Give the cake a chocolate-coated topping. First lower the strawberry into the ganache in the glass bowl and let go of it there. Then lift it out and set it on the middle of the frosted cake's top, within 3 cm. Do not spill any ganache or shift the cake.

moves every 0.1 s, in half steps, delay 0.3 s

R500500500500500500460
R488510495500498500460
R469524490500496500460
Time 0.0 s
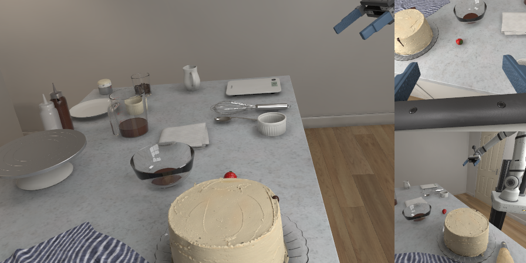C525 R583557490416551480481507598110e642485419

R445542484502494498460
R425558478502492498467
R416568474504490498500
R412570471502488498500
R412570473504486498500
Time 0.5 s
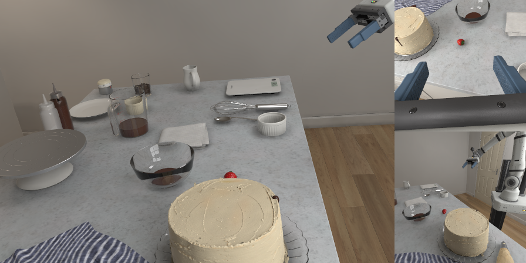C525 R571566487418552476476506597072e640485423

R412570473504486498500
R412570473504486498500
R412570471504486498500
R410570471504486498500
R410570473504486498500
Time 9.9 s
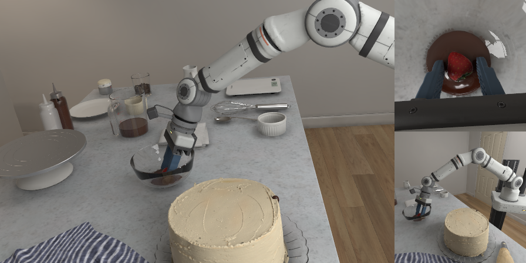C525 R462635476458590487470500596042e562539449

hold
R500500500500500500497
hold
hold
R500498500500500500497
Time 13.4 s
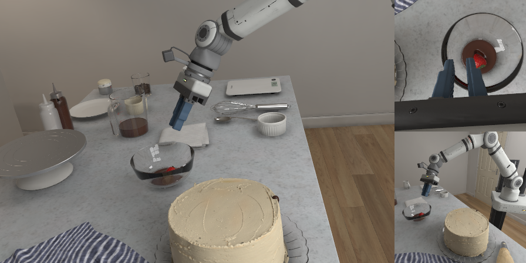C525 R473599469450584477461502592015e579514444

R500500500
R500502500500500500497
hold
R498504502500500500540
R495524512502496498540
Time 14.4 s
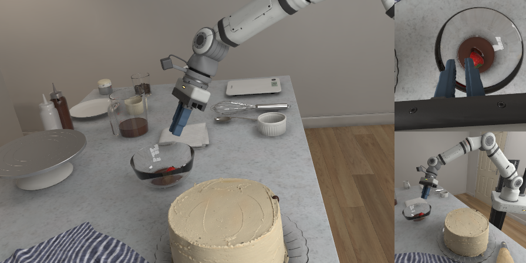C525 R471607473455586477455501589021e574520447

R476588502507486492500
R478570492502494496500
R485548491
R489532491
R494516496
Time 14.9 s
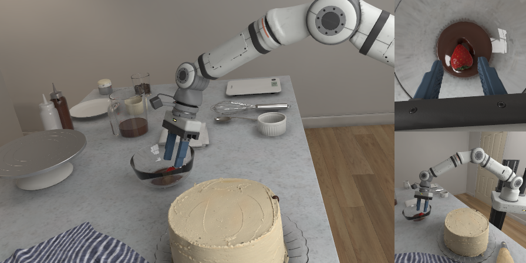C525 R466631476467591476442501581046e562540452

hold
hold
hold
hold
hold
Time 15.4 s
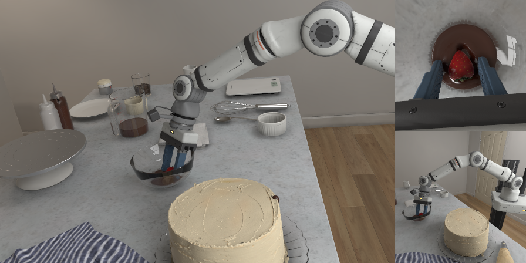C525 R465635475467591476442500581046e561544452

hold
hold
hold
hold
hold
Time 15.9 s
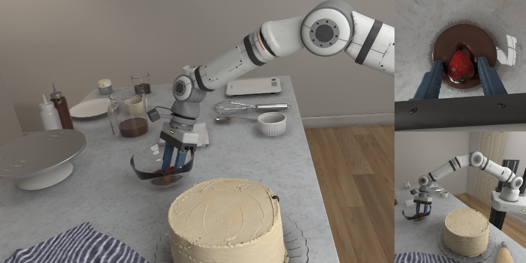C525 R465635475467591476442500581046e561544452

hold
R500500500500500500497
R500500500500500500496
hold
R500498500500500500497
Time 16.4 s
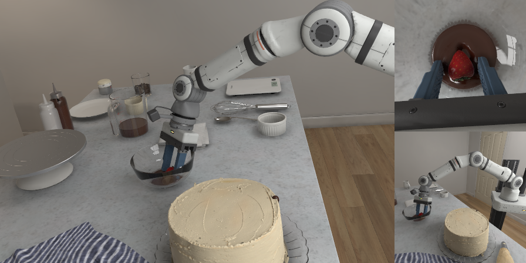C525 R465635475467591476442500581043e561544452

hold
R500498500500500500497
R500500500
R500500500500500500497
hold
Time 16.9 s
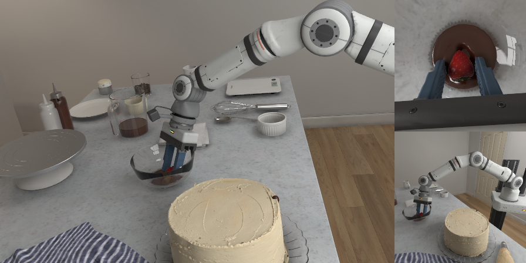C525 R465635475467591476442500581036e561544452

R500500500500500500497
hold
hold
hold
R502492502500500500497
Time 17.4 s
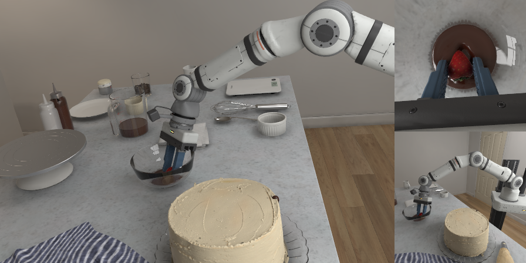C525 R464635475467591476442500581032e561544452

R504484502
R504478502
R504478502
R504476502
R504476504
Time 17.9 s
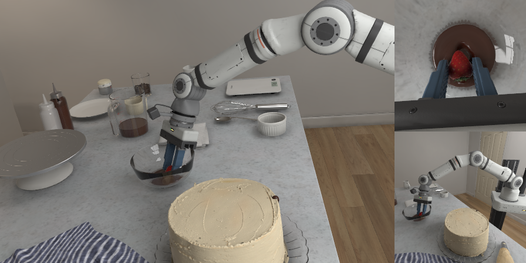C525 R465633476467591476442500581031e561542452

R506470504
R506464504
R508452505
R510440505500500502500
R514426505498498506500
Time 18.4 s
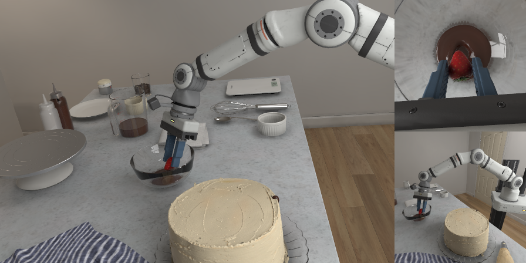C525 R466625477467591476442500581031e563538452

R518412499493498508500
R525406484491498511500
R533408460489498513500
R539426433489496515500
R545448411487496515500
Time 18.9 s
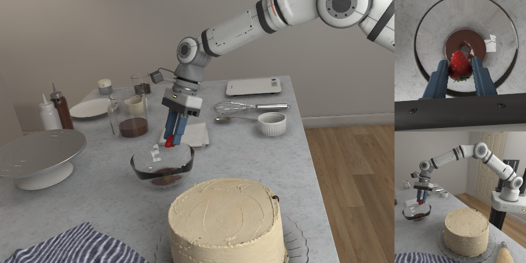C525 R470607476463589473441500581031e571527451

R544474397487496515500
R542488393489498513500
R542496391489498513500
R542496391489496513500
R542496391489496513500
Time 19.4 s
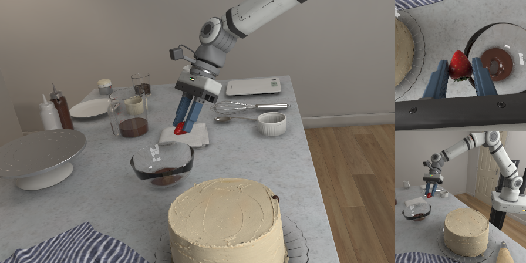C525 R480596455452580463439500579031e584508440

R542496391489496513500
R542498391489498511500
R542498393489498511500
R542498393491498511500
R542502395491496511500
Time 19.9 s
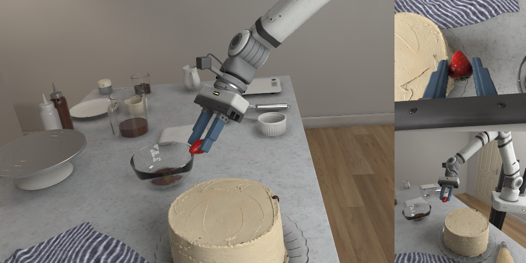C525 R491595425444569455438500578031e595499429

R537516406491496511500
R529536426491498509500
R517550455493498508500
R508552477
R503542492498500502500
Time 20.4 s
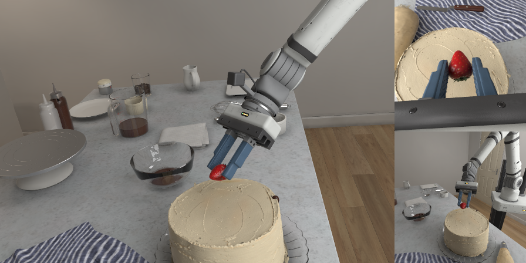C525 R500598403439561450436499577031e599495421

R500530498
R500514500
hold
hold
hold
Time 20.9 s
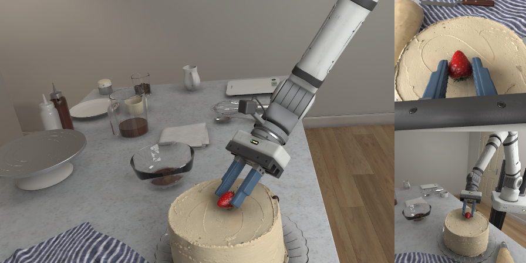C525 R501607400438559448436500577031e593498421

hold
hold
hold
hold
hold
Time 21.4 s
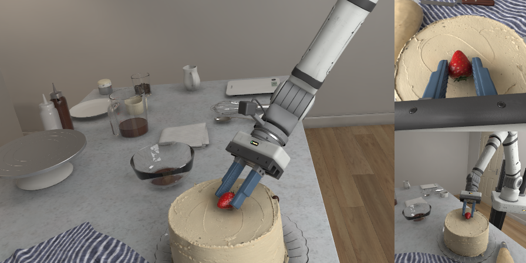C525 R501607400438559448436500577031e593498421

R500500500500500500528
hold
hold
hold
hold
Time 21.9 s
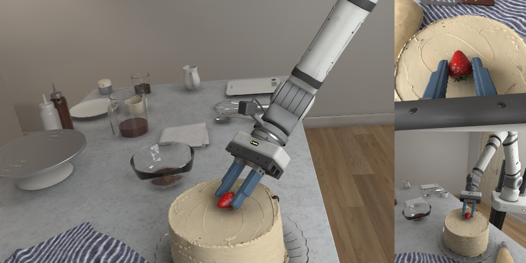C525 R501607400438559448436500577040e593498421

hold
R500496502
R506476504
R513452511
R530430524
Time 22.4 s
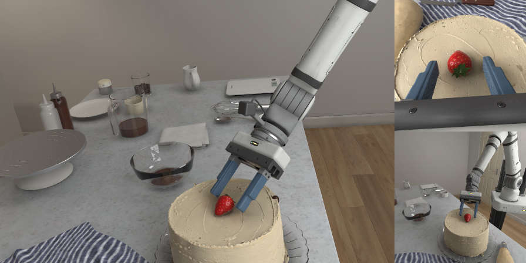C525 R501607400438559448436500577059e593498421

R544422535
R551430544
R553446544
R542464535
R528476524
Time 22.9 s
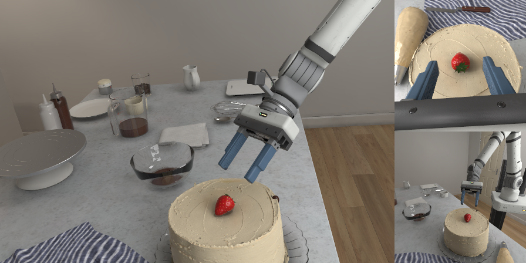C525 R509592406438559448436500577059e609491421

R513488511
R506496504
hold
hold
hold
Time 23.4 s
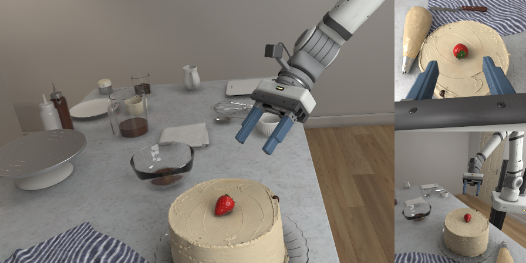C525 R515586412438559448436500577059e617488421

hold
hold
hold
hold
hold
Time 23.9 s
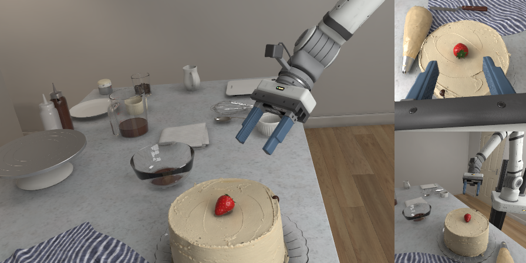C525 R515586412438559448436500577059e617488421

hold
hold
hold
hold
hold
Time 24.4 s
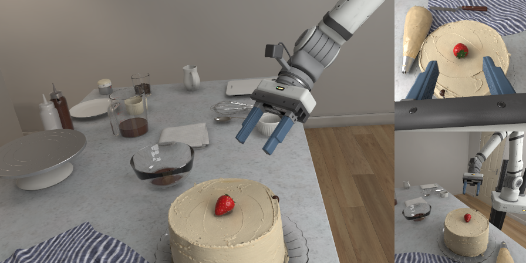C525 R515586412438559448436500577059e617488421

hold
hold
hold
hold
hold
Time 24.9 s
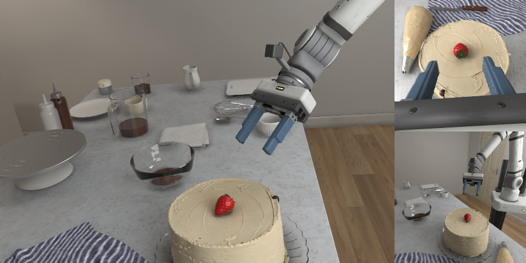C525 R515586412438559448436500577059e617488421

done
